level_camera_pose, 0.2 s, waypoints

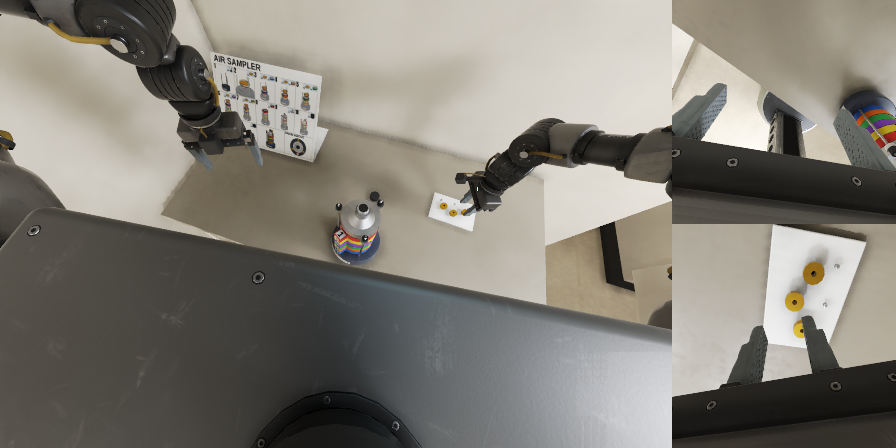R 429 655 344, 0 100 -1, 0 1 100, 37. L -245 433 348, 0 100 0, 99 0 10, 110. Base. Camera 750, 0 92 40, 100 0 0
R607664336500600499500501600037 L439608337500600500599500510110 B500500500

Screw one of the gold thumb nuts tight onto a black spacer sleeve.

R615668340500600500492500600037
